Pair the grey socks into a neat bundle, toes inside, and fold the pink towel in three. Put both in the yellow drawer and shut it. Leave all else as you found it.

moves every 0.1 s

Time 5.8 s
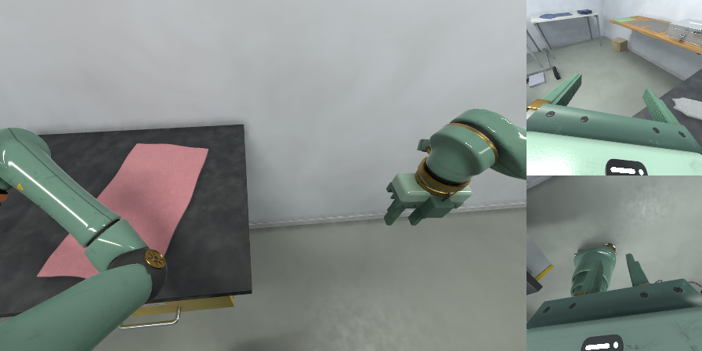C549 R574607310500600500600500500042e630544265 L373578270454521414419529551110e448599279 E500549

L520428533435508510500e486525468
L539434552432503515500e485524465
L562447569432498523500e482523461
L581462574439499537500e473520459
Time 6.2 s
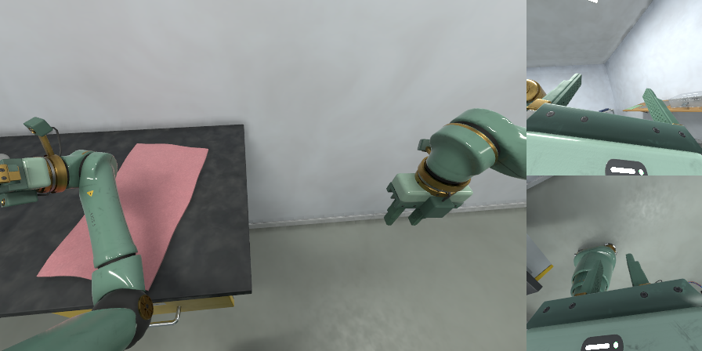C549 R574607310500600500600500500042e630545265 L392553293458433438410541516110e442609265 E500549

L585472560458510552500e457514462
L572476535478528558500e442505471
L556479513488541554500e436496479
R500499500 L549484503487546550500e437488481
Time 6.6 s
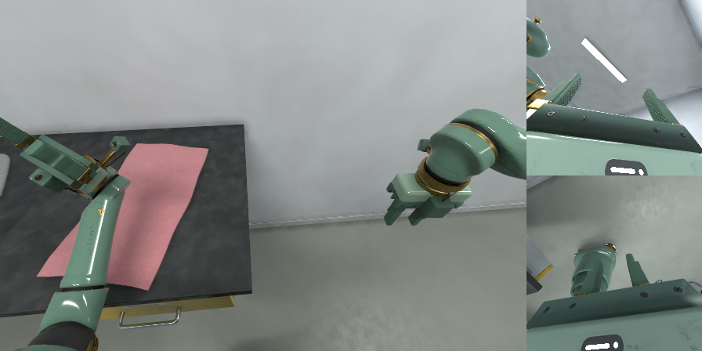C549 R574607310500600500600500500042e631545265 L420543306507405470417478551110e422612254 E500549

L549493498483548548500e438482482
L550504495478548546500e439477483
L555516491474546547500e442471486
L570528484477538555500e448464497
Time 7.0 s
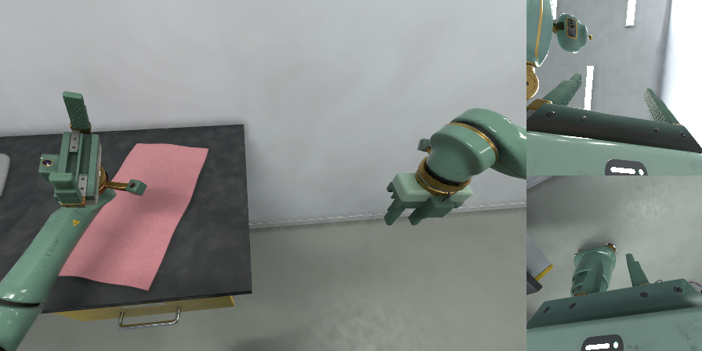C549 R574607310500600500600500500042e631545265 L443547304553418478490469594110e398603247 E500549

L578537478494523558500e461464514
L572542476516511553500
L558546477530508546500e483466537
L540550479534509540500e486463536
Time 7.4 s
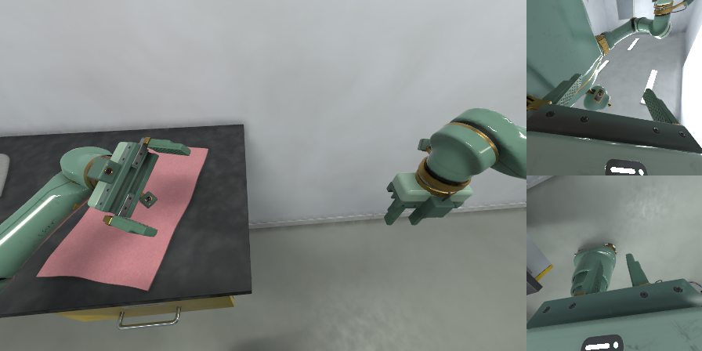C549 R574607310500600500600500500042e630544265 L471565294586479454534456583110e387590256 E500549

L522552482535510537500e486460531
L505553488534511535500e486459526
L491552495533510533500e487460521
L480548503531510530500e487461515
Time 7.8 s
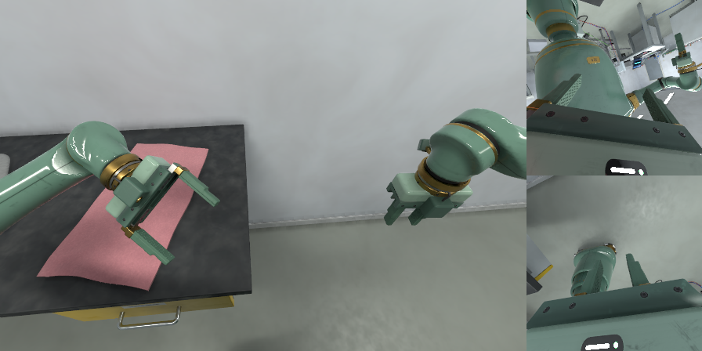C549 R574607310500600500600500500042e630544265 L472587290573543447568447551110e381574267 E500549

L471542509529509528500e489463511
L465536514527509527500e490465507
L461529517525508525500e491468503
L460522519522508523500e490471500
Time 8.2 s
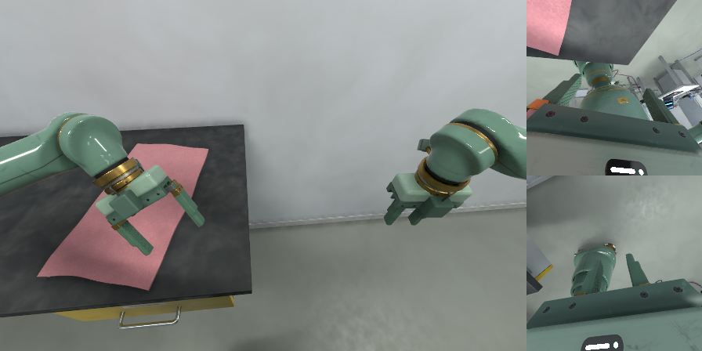C549 R574607310500600500600500500042e630545265 L460601296548579461587459526110e377560270 E500549

L459517518520507521500e491473498
L461512518518506519500e493477497
L463507517516506517500e493479495
L467503516514505515500e494482495
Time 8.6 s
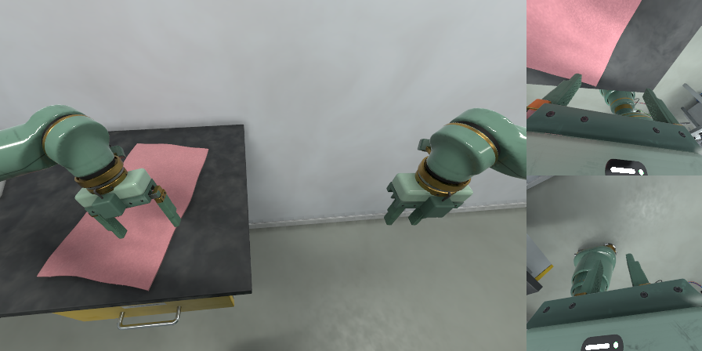C549 R574607310500600500600500500042e630544265 L441607304519597484598482507110e374550269 E500549

L471501514512504513500e495485495
L475500511509503511500
L479499509507503509500
L483498507506502507500
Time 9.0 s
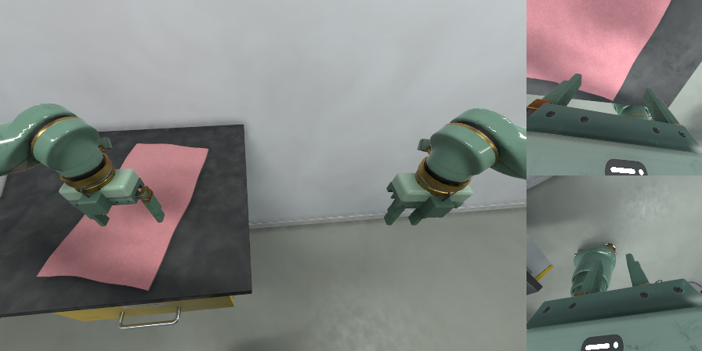C549 R574607310500600500600500500042e630544265 L432607309505600495600495502110e372545267 E500549

L488498505505501505500e499492498
L493499503503501503500e499493499
Le500498500
L499500499500500501500
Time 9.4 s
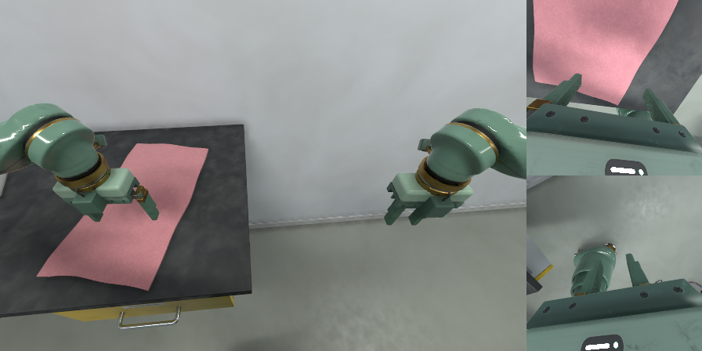C549 R574606310500600500600500500042e630544265 L429606310500600500600500500110e371543266 E500549

hold
hold
hold
B500501500
B500503500
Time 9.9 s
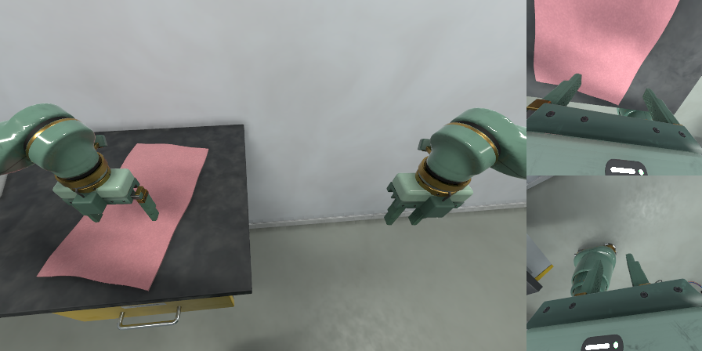C549 R574607310500600500600500500042e630544265 L429606310500600500600500500110e371543266 E500549

B499507499
B499511499
B498514498
B498517498
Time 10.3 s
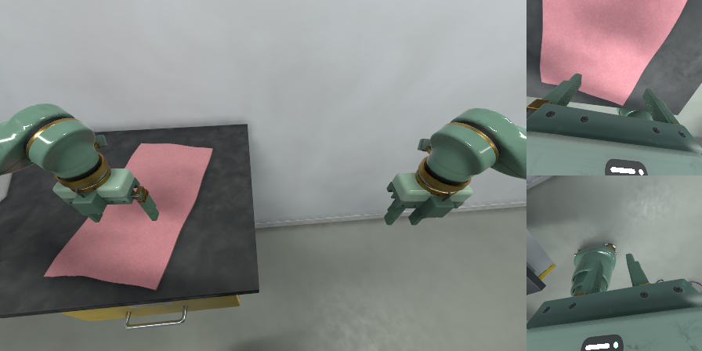C549 R574606310500600500600500500042e630544265 L429606310500600500600500500110e371543266 E500549

B498520498
B498523497
B497527497
B497530497
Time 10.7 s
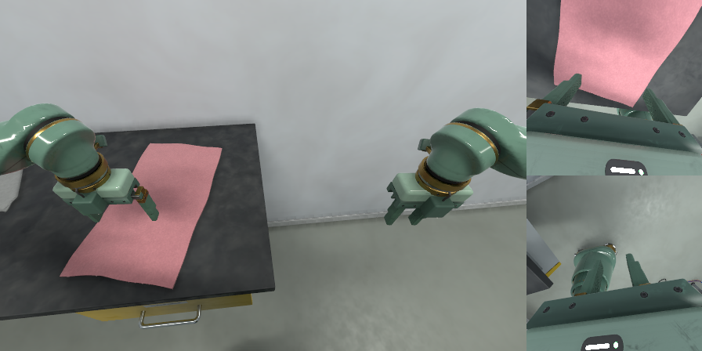C549 R574607310500600500600500500042e632544265 L429606310500600500600500500110e373543266 E500549

B496533496
B496536496
B496539496
B496541495
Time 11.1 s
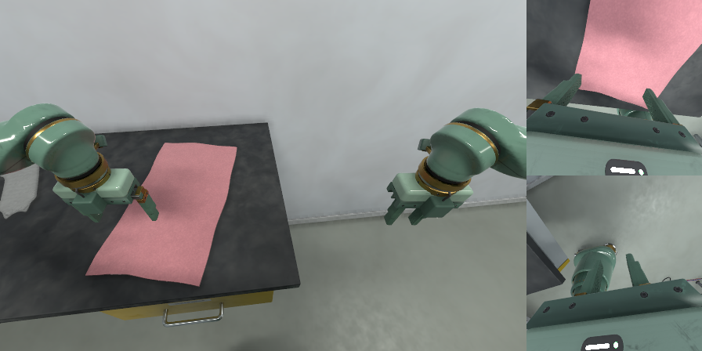C549 R574607310500600500600500500042e630544265 L429606310500600500600500500110e371543266 E500549

B496544495
B495546495
B495548494
B495551494
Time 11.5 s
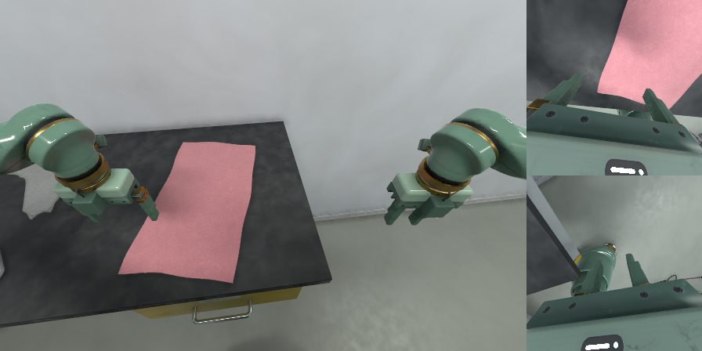C549 R574607310500600500600500500042e633544266 L429606310500600500600500500110e374543266 E500549

B495553494
B494554494
B494556494
B494557494
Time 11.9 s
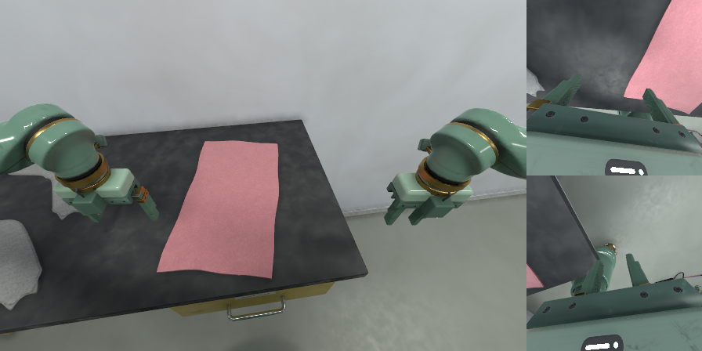C549 R574607310500600500600500500042e633544266 L429606310500600500600500500110e374543266 E500549

B494559493
B494560493
B494561493
B494561493
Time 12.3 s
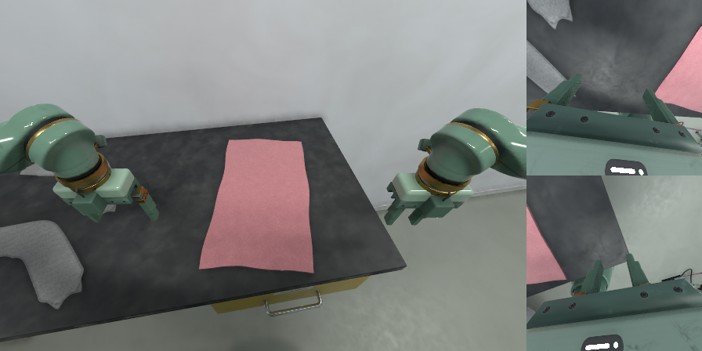C549 R574606310500600500600500500042e634544266 L429606310500600500600500500110e374543266 E500549

B494562493
B493563493
B493563493
B494563493
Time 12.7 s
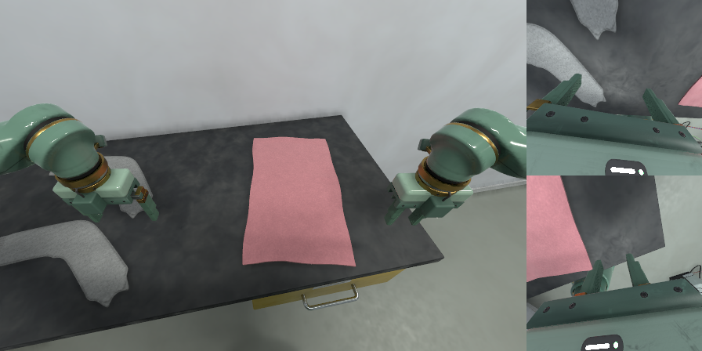C549 R574606310500600500600500500042e631544265 L429607310500600500600500500110e371543266 E500549

B494563493
B494562493
B494562493
B494561493
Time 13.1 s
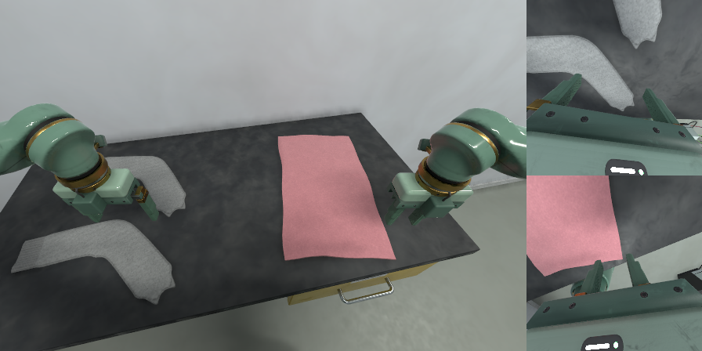C549 R574606310500600500600500500042e634544266 L429606310500600500600500500110e374543266 E500549

B493560493
B494559493
B494558494
B494556494
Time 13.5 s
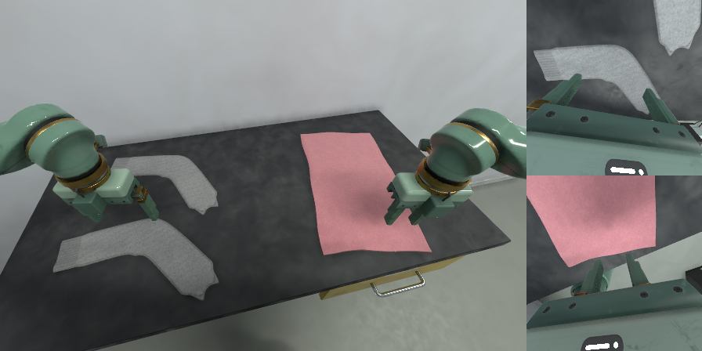C549 R574607310500600500600500500042e633544266 L429606310500600500600500500110e374543266 E500549

B494554494
B495552494
B495551494
B495549494
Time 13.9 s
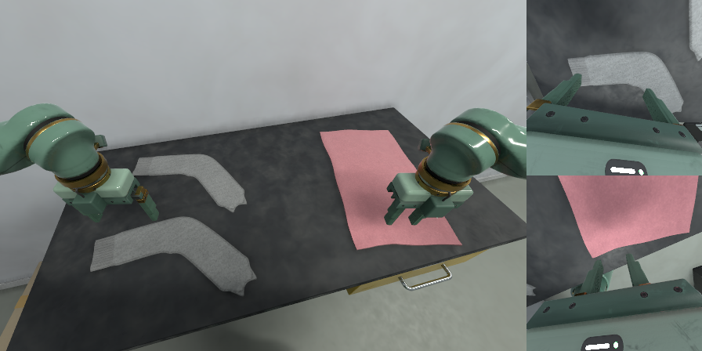C549 R574607310500600500600500500042e633544266 L429606310500600500600500500110e374543266 E500549

B495546495
B496544495
B496542495
B496539496
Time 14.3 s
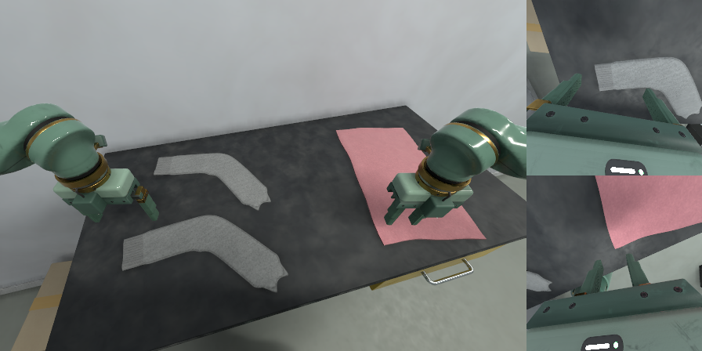C549 R574606310500600500600500500042e633544265 L429607310500600500600500500110e373543266 E500549

B496536496
L501499500 B496533496
B497530497
B497527497
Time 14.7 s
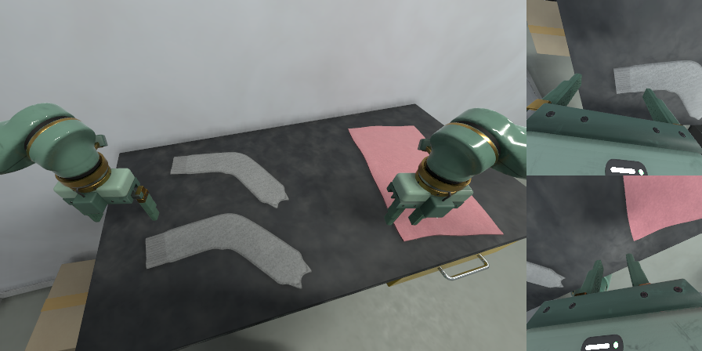C549 R574606310500600500600500500042e632544265 L429606310500600500600500500110e373543266 E500549

B498523497
B498520498
B498517498
B498514498
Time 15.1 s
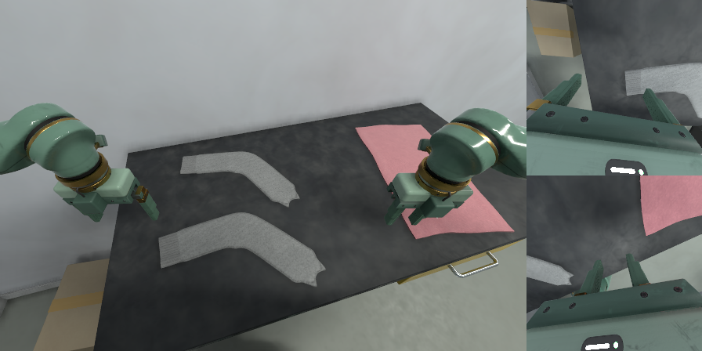C549 R574606310500600500600500500042e631544265 L429606310500600500600500500110e372543266 E500549

B499511499
B499507500
B500504500
hold
